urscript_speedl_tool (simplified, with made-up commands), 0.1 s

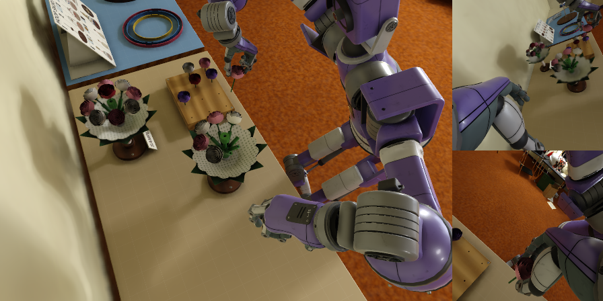R 35 696 769, -14 98 -13, 83 18 52, 39, tips 15 19 124, 24 72 125, 7 73 125, -10 42 56. L 105 561 208, 0 100 0, 86 0 -51, 80, tips 15 1 124, 24 -94 125, 6 -94 125, -10 -40 66. Base. Camera 984, 0 83 56, 100 0 0

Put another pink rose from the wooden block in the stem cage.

right: speedl(in_tool([-0.141, -0.039, -0.120, 0.48, -0.04, 0.51]), a=5)
right: rq_move(191)
right: set_thumb([0.000, 0.000, 0.000])
right: set_index([0.000, 0.000, 0.000])
right: set_middle([0.000, 0.000, 0.000])
right: set_ring([0.000, 0.000, 0.000])
left: speedl(in_tool([0.000, 0.000, 0.000, 0.00, 0.00, 0.00]), a=5)
left: rq_move(43)
left: set_thumb([0.000, 0.000, 0.000])
left: set_index([0.000, 0.000, 0.000])
left: set_middle([0.000, 0.000, 0.000])
left: set_ring([0.000, 0.000, 0.000])
set_base([0.000, 0.000, 0.00])
